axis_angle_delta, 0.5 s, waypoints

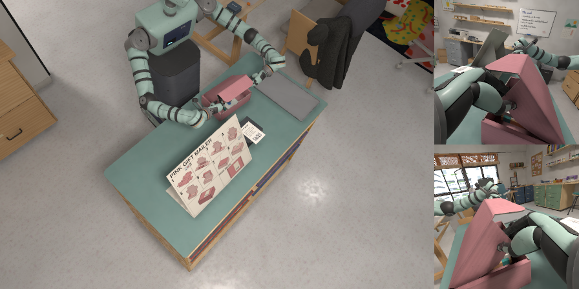R 583 -96 950, -58 61 -54, 65 74 14, 0, tips 12 32 104, 20 44 104, 3 47 107. L 585 97 952, -59 -58 -56, -63 77 -13, 3, tips 10 -28 105, 18 -43 106, 5 -45 105. Base. Camera 1217 -752 2239, -31 34 -89, 66 75 5

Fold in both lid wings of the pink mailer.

right position: 0.0 0.2 0.0; rotation: 0.30 0.03 -0.95 0.8; gripper: 0.4; thumb: -0.1 -0.2 0.0; index: 0.0 0.1 0.0; middle: 0.0 0.2 0.0
left position: 0.0 -0.2 0.0; rotation: -0.44 0.07 0.90 1.0; gripper: 0.7; thumb: 0.0 0.2 0.0; index: 0.0 -0.2 0.0; middle: 0.0 -0.2 0.0
base: 0.0 0.0 0.0
